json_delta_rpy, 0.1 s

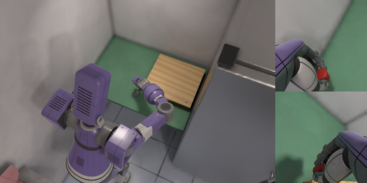R 542 23 99, 24 -10 -97, 37 93 0, 14, tips 15 30 124, 23 56 125, 6 63 125, -10 43 56. L 411 334 102, 1 0 -100, -56 -83 -1, 16, tips 15 -33 123, 24 -65 125, 6 -62 124, -10 -43 56. Base. Camera -238 -447 1687, 41 25 -88, 50 -87 -2

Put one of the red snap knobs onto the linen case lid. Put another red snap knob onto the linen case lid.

{"right": {"position": {"x": 18.4, "y": 2.5, "z": 1.6}, "rotation": {"roll": 0.0, "pitch": 0.2, "yaw": -3.2}, "grip": 0.00}, "left": {"position": {"x": 3.5, "y": -16.5, "z": 1.1}, "rotation": {"roll": 0.1, "pitch": 0.2, "yaw": -2.6}, "grip": 0.00, "index": {"index_x": -0.4, "index_y": 1.0, "index_z": 0.0}, "middle": {"middle_x": 0.0, "middle_y": 1.2, "middle_z": 0.0}}}
